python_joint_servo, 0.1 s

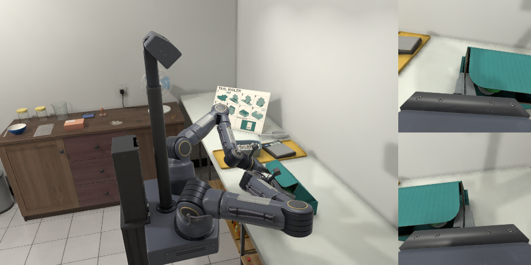R joints 34 75 62 132 -155 90 104, 498 -101 119, 86 -2 -50, -3 -100 -2, 1. L joints 31 68 56 132 -153 85 111, 498 104 118, 86 1 -50, 2 -100 3, 1. Torso joints 581. Base. Camera -96 -1046 935, 19 88 -43, 97 -23 -4
right.servo_j([0.591, 1.306, 1.075, 2.299, -2.699, 1.567, 1.818])
right.gripper.move(0.001)
left.servo_j([0.544, 1.195, 0.983, 2.304, -2.670, 1.487, 1.936])
left.gripper.move(0.001)
torso.move(0.581)
base.move(0.000, 0.000, 0.000)

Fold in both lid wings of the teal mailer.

right.servo_j([0.593, 1.306, 1.069, 2.306, -2.711, 1.571, 1.823])
right.gripper.move(0.020)
left.servo_j([0.541, 1.197, 0.984, 2.302, -2.668, 1.494, 1.938])
left.gripper.move(0.000)
